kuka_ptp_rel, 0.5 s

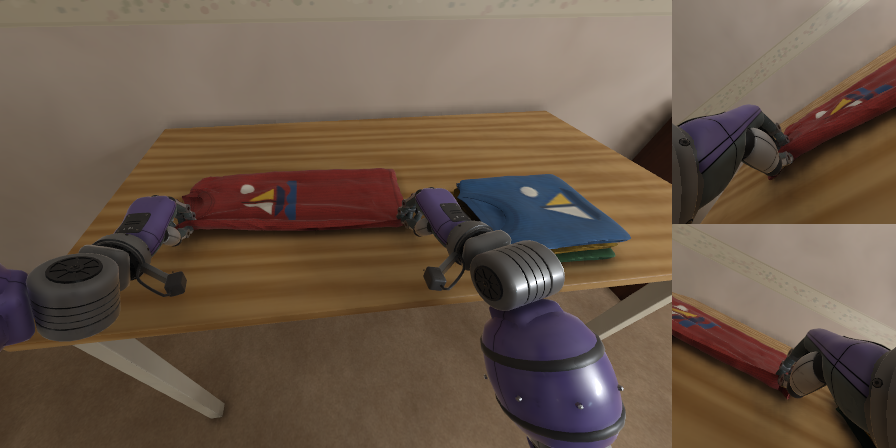R joints 36 16 0 131 -164 57 -166, 550 -179 26, 56 20 -80, 82 0 57, 0, tips 15 49 121, 21 57 126, 4 54 124, -13 50 122. L joints -49 114 55 127 -10 -60 109, 574 234 27, 57 0 -82, -82 0 -57, 0, tips 17 -44 122, 23 -60 126, 5 -58 126, -13 -52 122. Torso joints 272. Base. Head -6 45. Camera 207 -9 376, 70 -7 -71, -11 -99 0

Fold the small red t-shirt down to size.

R: PTP_REL {A1 0.37, A2 0.16, A3 -0.17, A4 0.56, A5 -0.17, A6 1.99, A7 0.26}
R: SET_thumb({thumb_x -6.0, thumb_y -37.8, thumb_z 22.2})
R: SET_index({index_x 0.9, index_y 23.7, index_z 11.4})
R: SET_middle({middle_x 0.3, middle_y 11.5, middle_z 5.8})
R: SET_ring({ring_x 0.0, ring_y 7.5, ring_z 0.0})
L: PTP_REL {A1 0.67, A2 -0.20, A3 -0.21, A4 0.44, A5 1.59, A6 0.25, A7 -0.97}
L: GRIP(0.2)
L: SET_thumb({thumb_x -6.0, thumb_y 38.2, thumb_z 21.3})
L: SET_index({index_x 1.5, index_y -23.2, index_z 11.6})
L: SET_middle({middle_x -1.0, middle_y -12.9, middle_z 5.6})
L: SET_ring({ring_x -0.1, ring_y -7.6, ring_z 0.1})
